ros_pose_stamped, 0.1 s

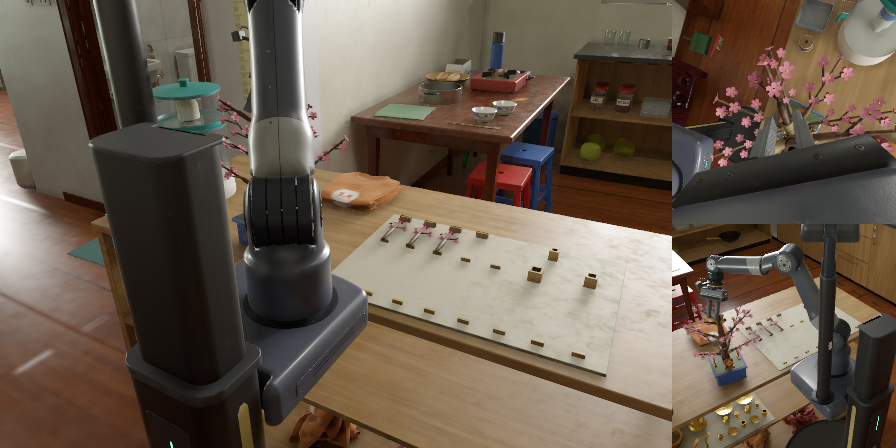R 438 378 1140, -25 36 -90, 83 56 0, 25. Base. Camera -543 -474 1449, 76 48 -44, 52 -85 -3
pose: {position: {x: 0.4379, y: 0.3783, z: 1.1397}, orientation: {x: -0.458, y: -0.861, z: -0.102, w: 0.197}}
gripper: {position: 0.0255}
base: {forward: 0.0000, left: 0.0000, turn_left: 0.000}

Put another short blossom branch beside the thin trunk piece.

pose: {position: {x: 0.4479, y: 0.3580, z: 1.1661}, orientation: {x: -0.470, y: -0.855, z: -0.102, w: 0.193}}
base: {forward: 0.0001, left: 0.0001, turn_left: 0.000}
